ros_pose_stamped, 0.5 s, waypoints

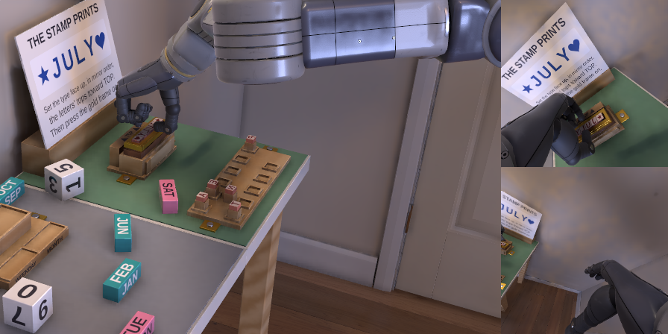R 442 -100 1151, 0 0 -100, 100 0 0, 96, tips 15 -12 123, 21 106 124, 4 106 125, -13 107 122, -28 104 102. L 564 271 855, 0 -1 -100, -97 -26 0, 9, tips 17 -29 106, 18 -64 108, 6 -43 74, -10 -40 66, -21 -39 60. Camera -199 1134 1451, 48 -73 -49, -81 -59 9
right_pose: {position: {x: 0.4423, y: -0.0998, z: 1.1508}, orientation: {x: 0.707, y: 0.707, z: 0.000, w: 0.000}}
right_gripper: {position: 0.0960}
right_thumb: {thumb_x: 0.0149, thumb_y: -0.0120, thumb_z: 0.1231}
right_index: {index_x: 0.0211, index_y: 0.1056, index_z: 0.1242}
right_middle: {middle_x: 0.0039, middle_y: 0.1063, middle_z: 0.1253}
right_ring: {ring_x: -0.0125, ring_y: 0.1067, ring_z: 0.1216}
right_little: {little_x: -0.0281, little_y: 0.1044, little_z: 0.1022}
left_pose: {position: {x: 0.5636, y: 0.2712, z: 0.8546}, orientation: {x: 0.794, y: -0.608, z: 0.001, w: 0.003}}
left_gripper: {position: 0.0092}
left_thumb: {thumb_x: 0.0173, thumb_y: -0.0292, thumb_z: 0.1061}
left_index: {index_x: 0.0177, index_y: -0.0635, index_z: 0.1078}
left_middle: {middle_x: 0.0062, middle_y: -0.0432, middle_z: 0.0740}
left_ring: {ring_x: -0.0096, ring_y: -0.0404, ring_z: 0.0664}
left_little: {little_x: -0.0214, little_y: -0.0386, little_z: 0.0596}

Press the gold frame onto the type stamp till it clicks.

right_pose: {position: {x: 0.4422, y: -0.0996, z: 1.1509}, orientation: {x: 0.707, y: 0.707, z: -0.002, w: 0.000}}
left_pose: {position: {x: 0.5630, y: 0.2724, z: 0.8488}, orientation: {x: 0.794, y: -0.608, z: 0.001, w: 0.003}}
left_gripper: {position: 0.0078}
left_thumb: {thumb_x: 0.0175, thumb_y: -0.0304, thumb_z: 0.1062}
left_index: {index_x: 0.0174, index_y: -0.0632, index_z: 0.1073}
left_middle: {middle_x: 0.0063, middle_y: -0.0433, middle_z: 0.0748}
left_ring: {ring_x: -0.0096, ring_y: -0.0404, ring_z: 0.0665}
left_little: {little_x: -0.0213, little_y: -0.0391, little_z: 0.0594}
